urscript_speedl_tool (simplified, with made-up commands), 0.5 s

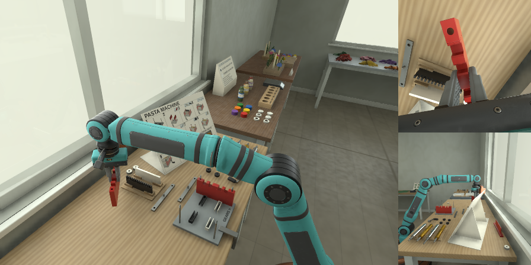R -279 607 632, 0 100 1, -98 0 -20, 16. Base. Camera 740, 3 53 85, 100 -6 0

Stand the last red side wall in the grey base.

speedl(in_tool([0.183, -0.127, -0.053, 0.00, 0.01, -0.68]), a=5)
rq_move(255)
set_base([0.000, 0.000, 0.000])
